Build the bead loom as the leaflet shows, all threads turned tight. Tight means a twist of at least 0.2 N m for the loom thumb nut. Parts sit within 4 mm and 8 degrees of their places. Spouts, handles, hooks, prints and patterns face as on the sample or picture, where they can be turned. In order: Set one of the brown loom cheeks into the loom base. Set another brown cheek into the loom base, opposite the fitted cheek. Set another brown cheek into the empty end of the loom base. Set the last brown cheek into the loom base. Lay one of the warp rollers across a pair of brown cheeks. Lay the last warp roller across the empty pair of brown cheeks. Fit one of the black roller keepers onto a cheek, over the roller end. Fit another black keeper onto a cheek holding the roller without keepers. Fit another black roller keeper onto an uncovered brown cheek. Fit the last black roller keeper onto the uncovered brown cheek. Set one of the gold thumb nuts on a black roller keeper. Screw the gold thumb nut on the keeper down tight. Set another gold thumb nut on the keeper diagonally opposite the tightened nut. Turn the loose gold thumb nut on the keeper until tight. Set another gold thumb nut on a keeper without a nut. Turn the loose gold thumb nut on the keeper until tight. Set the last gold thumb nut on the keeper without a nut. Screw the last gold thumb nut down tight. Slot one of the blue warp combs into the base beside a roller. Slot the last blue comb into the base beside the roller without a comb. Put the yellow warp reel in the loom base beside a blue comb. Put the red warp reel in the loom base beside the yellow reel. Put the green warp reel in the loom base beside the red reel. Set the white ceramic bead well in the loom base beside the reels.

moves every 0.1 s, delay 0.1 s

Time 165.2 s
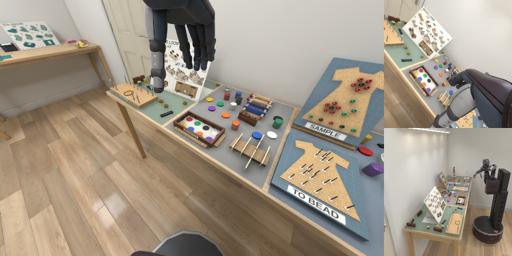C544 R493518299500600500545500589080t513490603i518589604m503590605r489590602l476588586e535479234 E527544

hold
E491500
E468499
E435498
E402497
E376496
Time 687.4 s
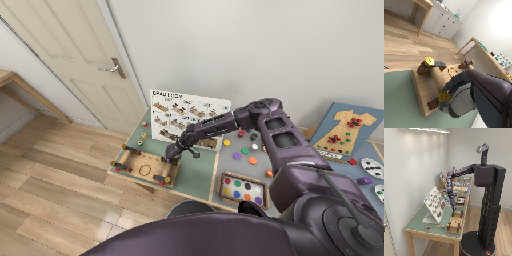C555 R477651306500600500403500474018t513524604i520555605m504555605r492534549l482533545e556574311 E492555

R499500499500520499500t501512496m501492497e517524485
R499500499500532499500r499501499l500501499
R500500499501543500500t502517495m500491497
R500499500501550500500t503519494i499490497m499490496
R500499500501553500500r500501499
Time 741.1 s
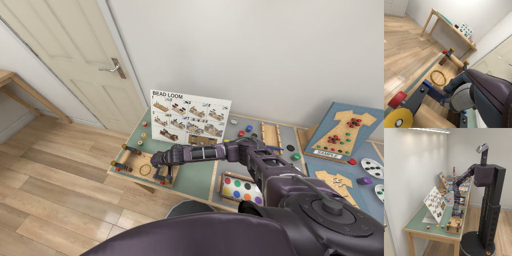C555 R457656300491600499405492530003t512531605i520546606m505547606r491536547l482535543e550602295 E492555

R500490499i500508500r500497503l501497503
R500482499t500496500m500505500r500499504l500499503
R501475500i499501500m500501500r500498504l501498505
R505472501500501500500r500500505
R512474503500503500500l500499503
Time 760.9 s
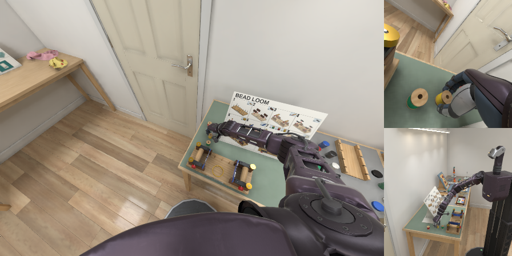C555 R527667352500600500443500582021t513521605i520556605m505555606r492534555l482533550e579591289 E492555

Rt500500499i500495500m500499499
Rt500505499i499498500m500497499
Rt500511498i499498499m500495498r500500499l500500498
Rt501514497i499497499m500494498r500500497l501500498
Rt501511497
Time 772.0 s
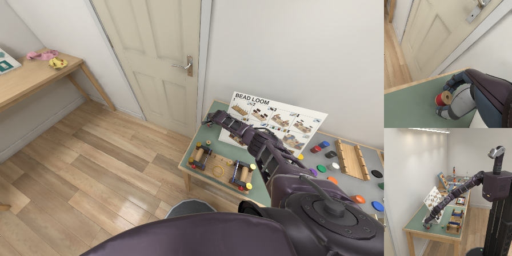C555 R527667375500600500492500600028t513518605i520560606m505560606r492534556l482533550e559596297 E492555

Rt500505500i500494500m500494500
Rt500505500i500494500m500494500
Rt500501499m500498499
Rt500506498i499497499m500497498
Rt500511497i499496498m500496497r500500498l500500499
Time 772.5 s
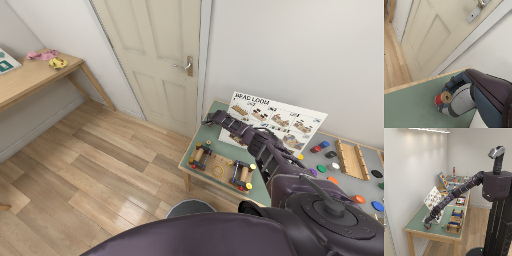C555 R527667375500600500492500600020t513521605i521554606m505554606r492534556l482533550e559596297 E492555

Rt501515496i499495498m500494498l500500498
Rr500500497
Rt501513497i499494498l501500498
Rt501512497r500500498l501500498
Rr500500498
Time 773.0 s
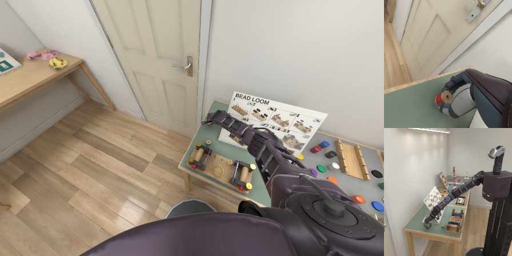C555 R527667375500600500492500600018t513523604i521554605m505554606r492534553l482533547e559596297 E492555

hold
Rr500500498l500500498
R499495499
R499490499
R500482499t502512497r500501498l500501499
R500476499e515489502
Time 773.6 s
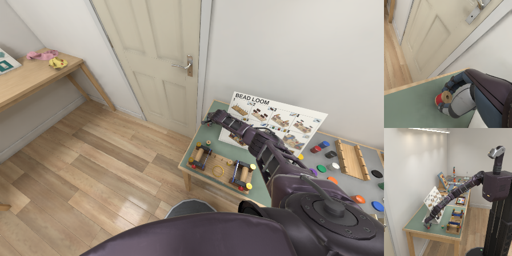C555 R527665375500600500492500600018t513523604i521554605m505554606r492533550l482533544e561595297 E492555

R498472496
R496471492
R493476482r500501499l500501499
R491483471
R494491459
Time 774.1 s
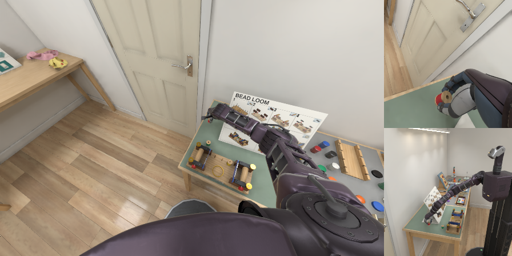C555 R525652370500600500492500600018t513523604i521554605m505554606r492535548l482535543e570592295 E492555

R498496451
R505499447r499501499e532500475
R511500445
R516501444
R517501444499499500500
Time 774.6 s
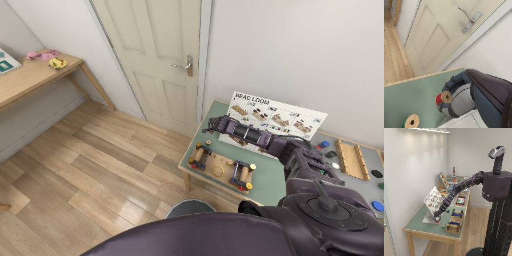C555 R528651346500600501492499600018t513523604i521554605m505554606r491536547l482535543e586592282 E492555

R517500444
R516500445
R515501449
R513501455
R509500467e514488485
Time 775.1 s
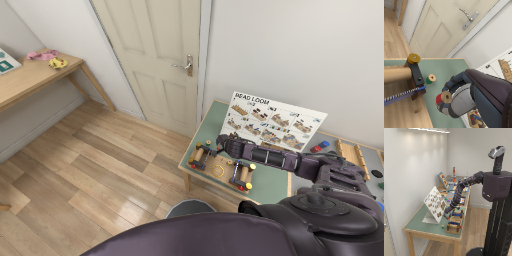C555 R536651320500600500491500600018t513523604i521554605m505554606r491536547l482535543e598587268 E492555

R506500479
R503500490
hold
hold
hold
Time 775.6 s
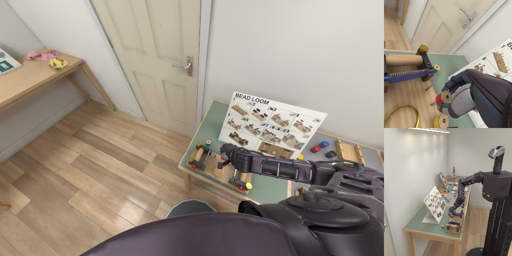C555 R538651312500600500491500600018t513523604i521554605m505554606r491536547l482535543e601585265 E492555

hold
hold
R499501501
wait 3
R499501500
R498502499
R498503499
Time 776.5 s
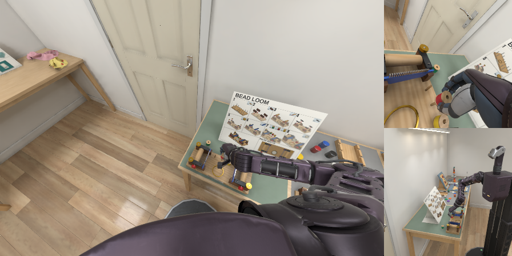C555 R538651312500600500491500600018t513523604i521554605m505554606r491536547l482535543e601585265 E492555

R499504499
R500504500
R499504500
R499504500
R499505500
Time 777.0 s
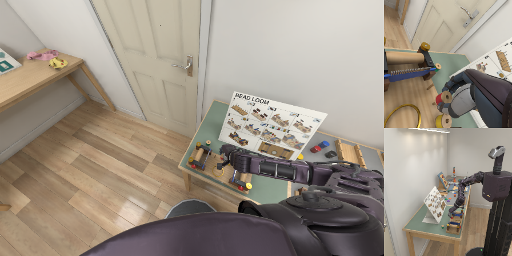C555 R538654312500600500491500600018t513523604i521554605m505554606r491536547l482535543e600587265 E492555

R499505500
R499506500
R499506500
R499506499
R499505499
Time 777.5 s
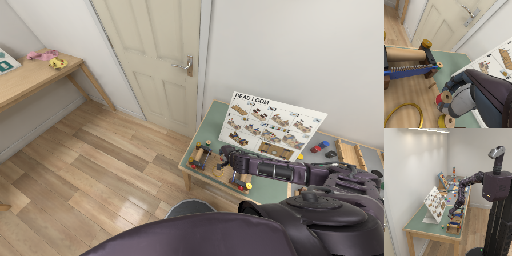C555 R538657312500600500491500600018t513523604i521554605m505554606r491536547l482535543e599588265 E492555

R499506500
R499506500
R499506500
R499505500501500500500
R499505500
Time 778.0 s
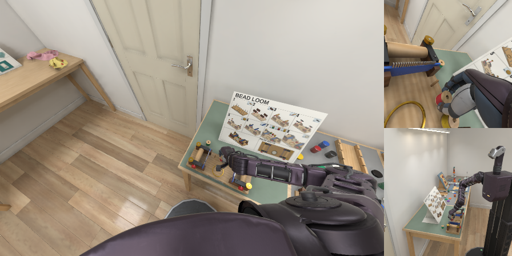C555 R538659312500600500491500600018t513523604i521554605m505554606r491536547l482535543e599589264 E492555

R499505500
R499504499
R499503499
R499502500
R499502500
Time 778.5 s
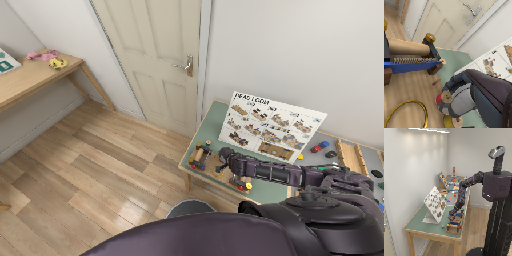C555 R538661312500600501491499600018t513523604i521554605m505554606r491536547l482535543e598590264 E492555

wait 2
R499500500t500506499i499497499m500497499
R499499500t500499500i500499500m500499500
Rt500498500i500502500m500502500
R499498500t500496500i500504500m500504500
R499496499t500495500i500507500m500509500r500500501l500500501
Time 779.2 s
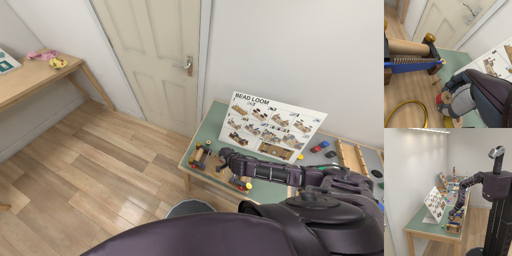C555 R538661312500600501491499600022t513520605i521555605m505555606r491536547l482535543e598590264 E492555

R499492500r500500503l500498504
R499485500t500498500i499503500m500504500r500499503l500499503
R499477500i499501500r500498505l501498504
R499472500t500501500r500499503l500500502
R499472500r500501503l500500502
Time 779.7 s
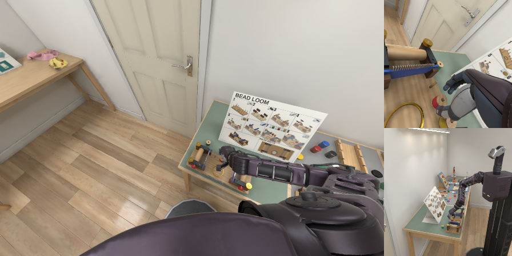C555 R538654312500600501491499600033t513516605i520561605m505562606r491534552l482533547e600587264 E492555

R499477500r500500502
R499484500l501500501
R499492500
Rr500500501
Rr500500501l500500501
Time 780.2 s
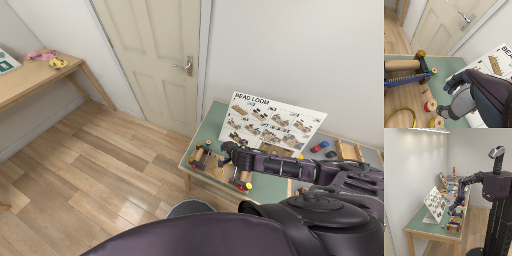C555 R538646312500600501491499600032t513517605i520561605m505562606r491534554l482534549e602583265 E492555

hold
Rr500499501
Rt500499500i500502500m500499499
Rt500493501i499508502m499490494
Rt499484501i496518501m499481483
Rt500477499i496523499m500477467
Rt500479498i495519497m501485464l501499500
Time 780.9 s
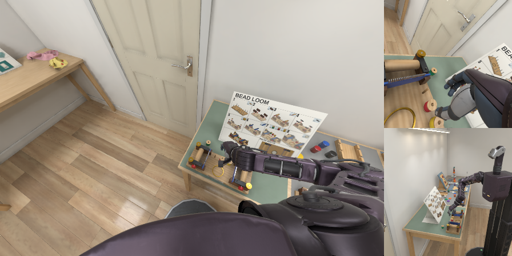C555 R538646312500600501491499600041t513507606i518575607m504547594r491533556l482534550e602583265 E492555

Ri496510497m501494476
Rm500499491
Rm500500497
hold
Rt500502500i500498500
R497501503500498500500t500516501i500488500
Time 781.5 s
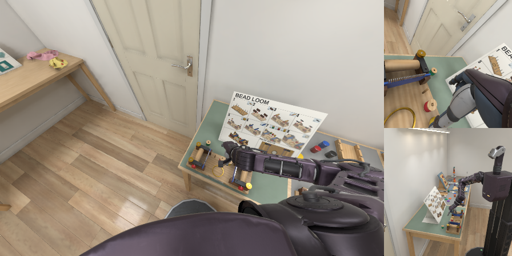C555 R538646312500600501491499600059t513490603i513586605m505537562r491533556l482533550e602583265 E492555

R494502509500495500500t500516501i500488500
R489506518500490500500t500514500e494502512
R483510528500485500500t500512500i500490500e489504519
R477514538500480500500t500507500i500493500
R474516544500476500500t501520498i501480498m500500498r500500498l500501499
